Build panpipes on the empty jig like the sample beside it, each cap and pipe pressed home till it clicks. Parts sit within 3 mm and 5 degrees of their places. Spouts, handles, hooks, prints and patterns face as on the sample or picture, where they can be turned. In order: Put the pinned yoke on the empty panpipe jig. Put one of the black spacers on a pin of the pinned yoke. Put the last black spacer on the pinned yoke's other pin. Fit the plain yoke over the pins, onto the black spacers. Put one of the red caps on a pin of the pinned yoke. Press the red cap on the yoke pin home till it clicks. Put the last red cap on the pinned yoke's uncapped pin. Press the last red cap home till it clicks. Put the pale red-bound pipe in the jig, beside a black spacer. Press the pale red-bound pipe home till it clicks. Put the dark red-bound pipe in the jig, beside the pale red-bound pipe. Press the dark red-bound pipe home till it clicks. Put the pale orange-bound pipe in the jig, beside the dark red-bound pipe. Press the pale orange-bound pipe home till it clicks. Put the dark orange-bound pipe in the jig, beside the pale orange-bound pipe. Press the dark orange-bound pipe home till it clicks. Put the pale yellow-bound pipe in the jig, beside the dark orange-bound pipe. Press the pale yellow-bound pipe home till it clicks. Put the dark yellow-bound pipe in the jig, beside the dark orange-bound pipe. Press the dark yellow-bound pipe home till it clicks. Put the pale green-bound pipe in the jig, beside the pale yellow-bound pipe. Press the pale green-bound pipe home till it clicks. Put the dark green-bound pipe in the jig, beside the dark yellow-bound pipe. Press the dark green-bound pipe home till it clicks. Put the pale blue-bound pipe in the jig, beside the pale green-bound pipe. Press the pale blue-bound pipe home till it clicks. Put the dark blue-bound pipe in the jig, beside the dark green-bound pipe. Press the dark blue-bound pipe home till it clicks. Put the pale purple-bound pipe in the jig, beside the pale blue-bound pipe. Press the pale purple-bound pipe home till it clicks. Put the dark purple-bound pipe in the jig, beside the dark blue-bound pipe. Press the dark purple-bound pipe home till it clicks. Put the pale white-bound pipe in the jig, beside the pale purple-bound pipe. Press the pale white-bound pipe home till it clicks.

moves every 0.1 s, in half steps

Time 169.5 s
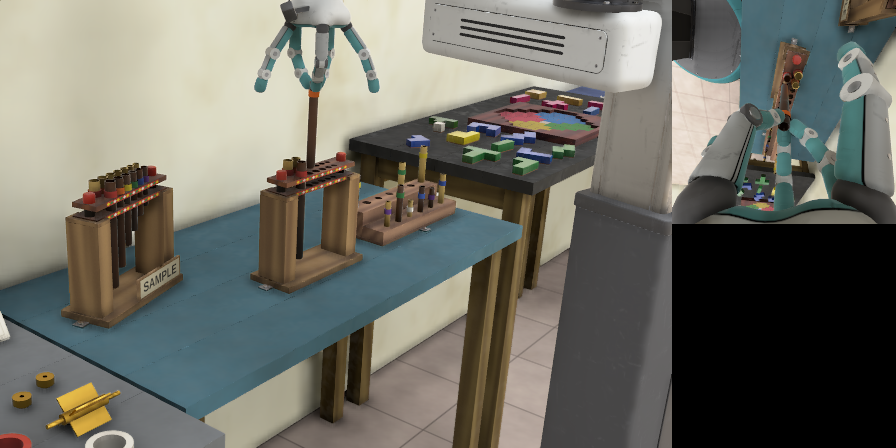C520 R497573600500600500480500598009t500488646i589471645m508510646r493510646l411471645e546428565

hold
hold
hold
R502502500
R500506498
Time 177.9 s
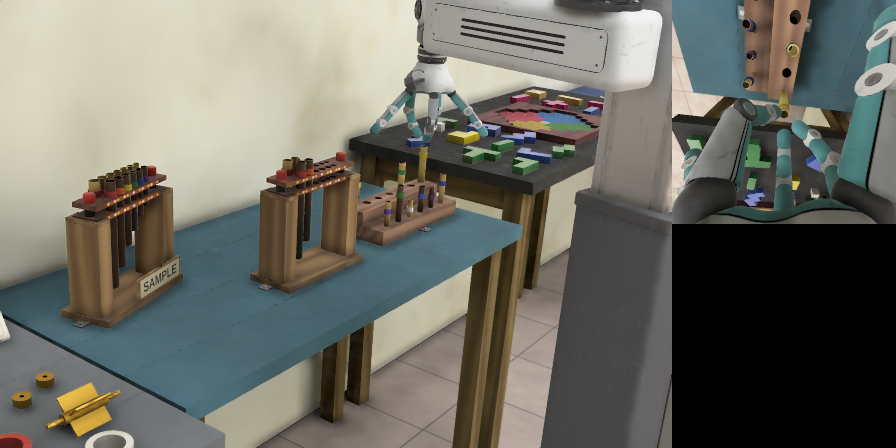C520 R553617700499600500488499599021t500481646i612463629m511515647r489515647l387463629e570489622

hold
R502510498
R504524499
R502530498
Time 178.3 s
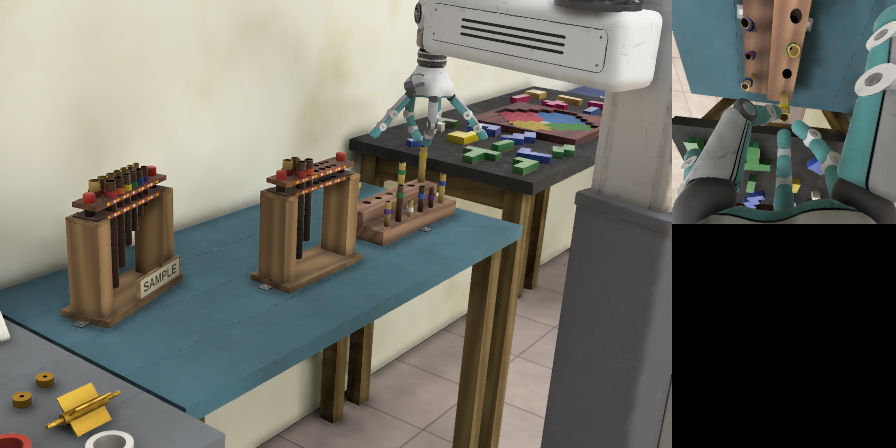C520 R554620700499600500488500599021t500481646i612463629m511515647r489515647l387463629e570491622

R500524498t500502500m498498499r501498499
R500514498t500505500m497495499r503495499
Rm497495500r503495500
Rt500505500m497496500r503496500
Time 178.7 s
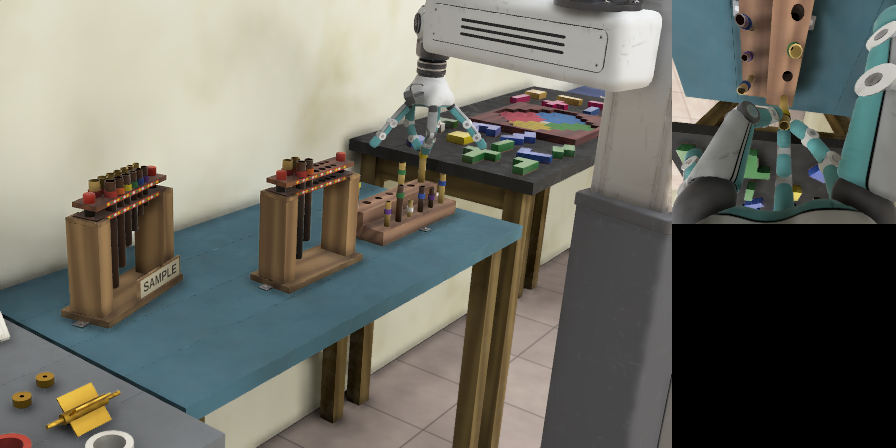C520 R554623700499600500488500599014t500485647i612463629m509512647r491512647l387463629e570495623

Rt500505500m497497500r503496500
Rt500505497i499501501m497496497r503497497l501501502
Rt500510493i495502505m494492494r506493494l503501503
R500500498t500513491i494502505m493490492r507490492l506502505
